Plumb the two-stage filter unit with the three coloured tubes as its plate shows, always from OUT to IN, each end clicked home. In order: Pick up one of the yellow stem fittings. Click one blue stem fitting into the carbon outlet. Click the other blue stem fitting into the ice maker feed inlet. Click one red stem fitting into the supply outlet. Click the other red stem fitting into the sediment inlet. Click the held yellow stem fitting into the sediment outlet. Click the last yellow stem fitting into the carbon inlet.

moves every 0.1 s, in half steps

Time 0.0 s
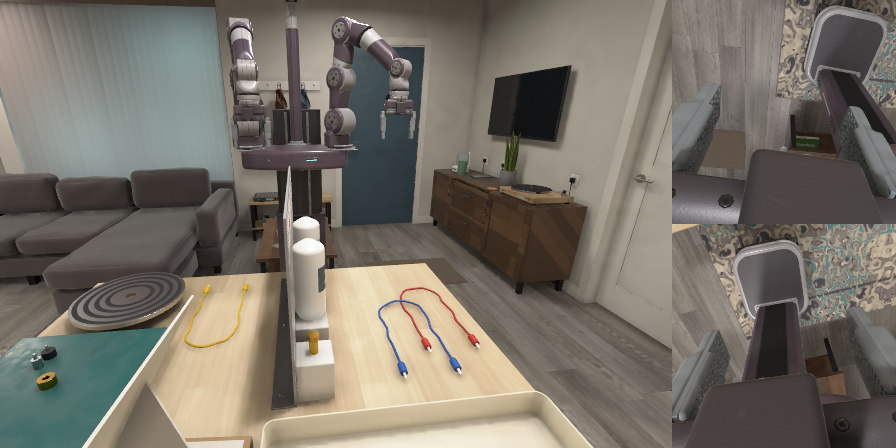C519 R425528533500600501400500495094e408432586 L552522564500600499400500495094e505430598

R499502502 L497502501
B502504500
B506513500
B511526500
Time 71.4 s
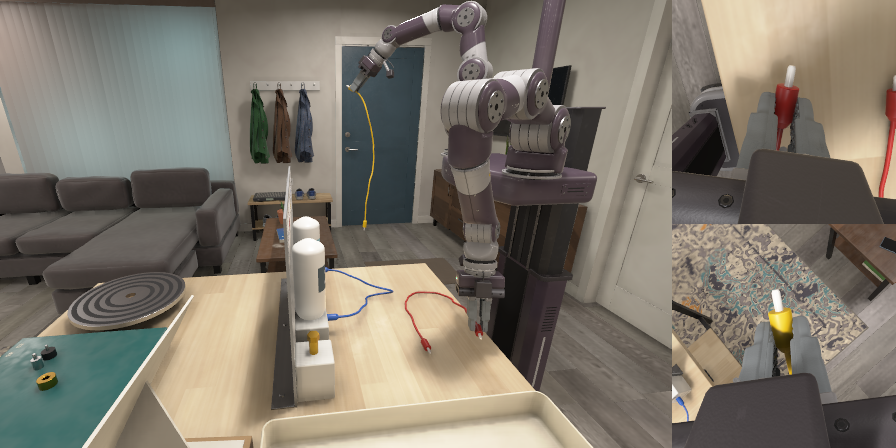C519 R513480607441576528543500590015e603431550 L577618407501598480403506524015e558497407

L466474414512558499500
L457484417508558501500
L440490429505558504500
L422492445501558503500
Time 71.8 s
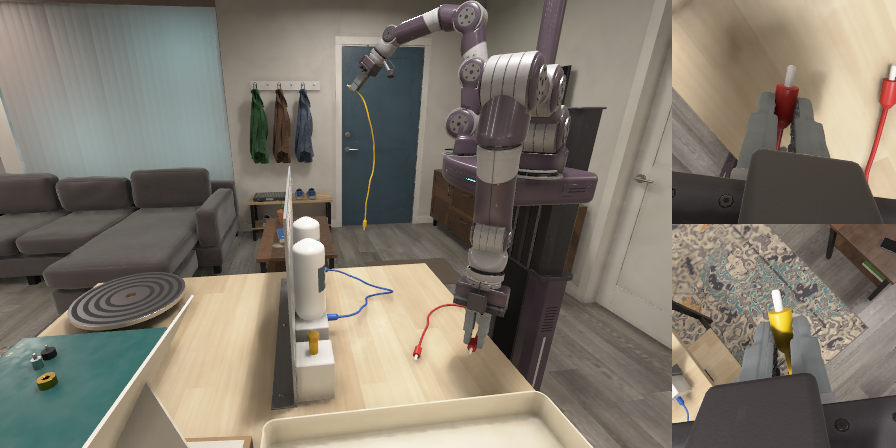C519 R513479606441575528543500590015e603431550 L566615390493599487421502562015e568489397

L410494461497558501500
L404494474496558500500
L403496487494558499500
L404498494493558501500
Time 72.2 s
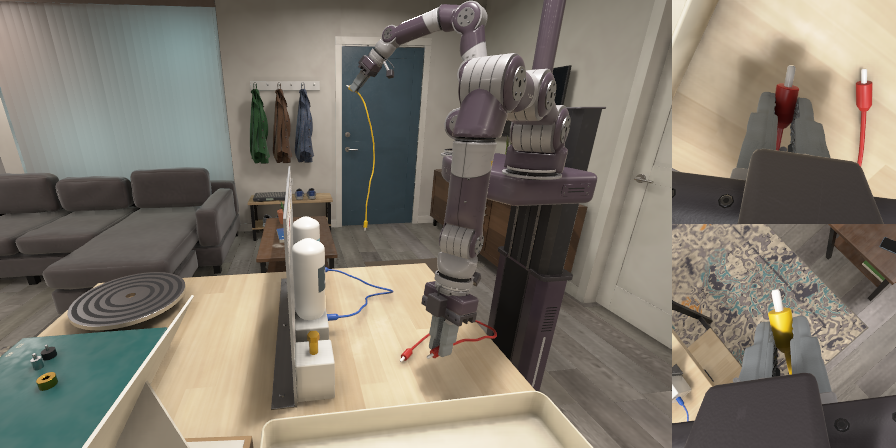C519 R513479607441576528543500590015e603431550 L546614385489599488454506589015e563489401

L413500498493552501500
L423500500494544499500
L422502502496538500500
L409504503495526502500
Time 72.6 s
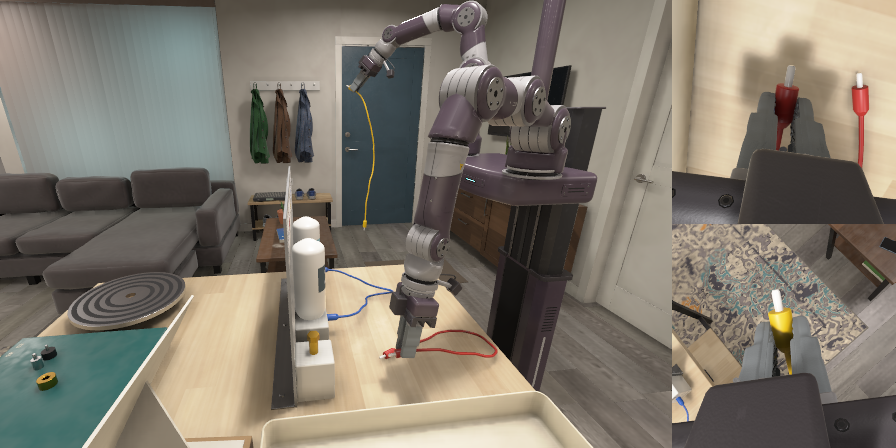C519 R513479607441575528543500590015e603431550 L528615384485598488483509598015e556492406

L398512502498514504500
L394522500507506510500
L407528502513502515500
L435526503512500512500
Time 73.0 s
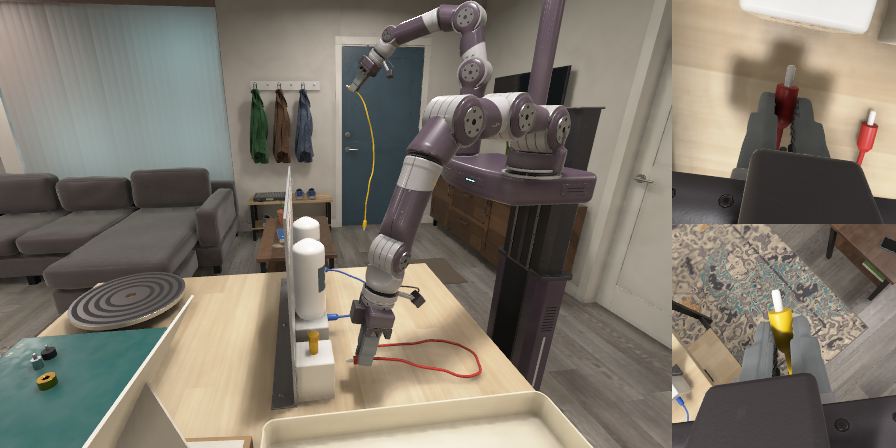C519 R512480607441576528543500590015e603431550 L508620385479598494488503599015e551504410

L464520501507500508500
hold
L500500500501498503500
hold
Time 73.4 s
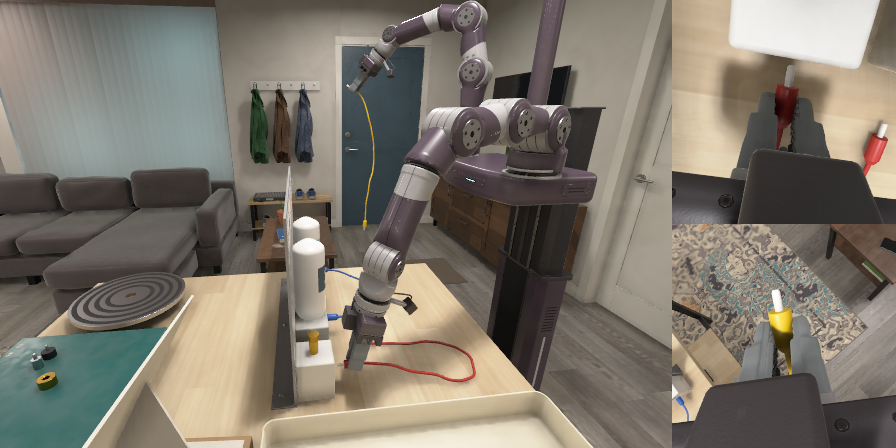C519 R513479607441575528543500590015e603430550 L505621384476597496488501599015e551509410

hold
hold
L502500496
L500498496503500499500
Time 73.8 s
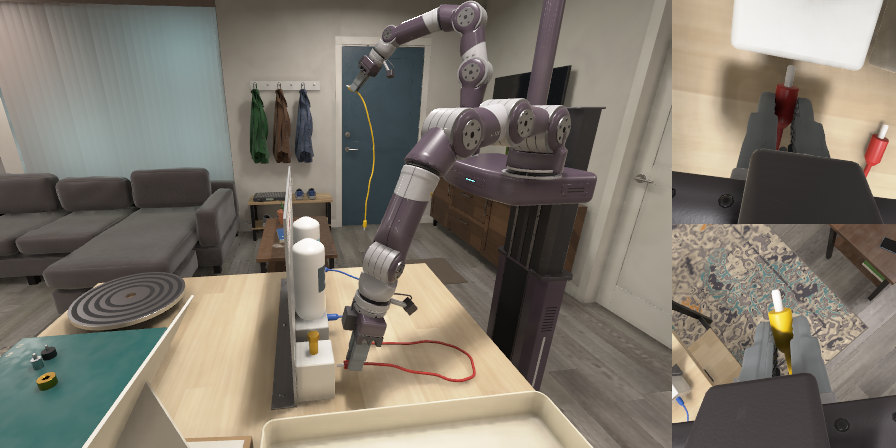C519 R513480607441576528543500590015e603431550 L504622384476597497487501599015e551509410

L495498496
L492498499
L487498501
L483498499
